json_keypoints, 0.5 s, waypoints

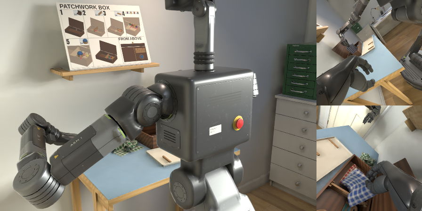R 583 -284 156, 7 10 -99, -1 100 10, 0, tips 16 43 122, 23 58 125, 6 57 125, -10 43 56, -22 42 51. L 342 301 131, 1 -24 -97, -3 97 -24, 20, tips 15 -29 124, 24 -64 125, 6 -65 125, -10 -40 66, -22 -39 59. Base. Camera -631 630 604, 79 -56 -26, -59 -81 -2
{"right": {"points": [574.6, -295.6, 275.0, 583.2, -293.7, 154.9, 583.0, -273.8, 156.9], "thumb": [16.2, 43.0, 122.0], "index": [23.2, 57.7, 125.0], "middle": [6.0, 56.9, 124.9], "ring": [-10.0, 43.3, 55.7], "little": [-21.8, 41.7, 51.0]}, "left": {"points": [341.5, 329.6, 247.8, 341.9, 320.8, 126.5, 343.1, 281.8, 136.0], "thumb": [15.1, -29.4, 124.4], "index": [24.0, -64.2, 125.2], "middle": [6.4, -64.8, 125.3], "ring": [-9.8, -40.2, 66.1], "little": [-21.6, -39.1, 59.1]}, "base": [0.0, 0.0, 0.000]}

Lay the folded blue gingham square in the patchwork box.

{"right": {"points": [573.6, -288.4, 264.1, 582.9, -281.6, 144.2, 582.7, -261.8, 147.0], "thumb": [16.7, 52.6, 118.3], "index": [22.0, 50.5, 122.4], "middle": [5.6, 50.1, 121.7], "ring": [-10.1, 43.6, 55.5], "little": [-21.2, 41.0, 51.3]}, "left": {"points": [341.3, 329.5, 247.9, 341.8, 320.7, 126.5, 343.0, 281.7, 136.0], "thumb": [15.0, -29.5, 124.4], "index": [24.1, -64.9, 125.1], "middle": [6.3, -65.0, 125.5], "ring": [-9.9, -39.9, 65.8], "little": [-21.2, -39.4, 58.3]}, "base": [0.0, 0.1, 0.000]}
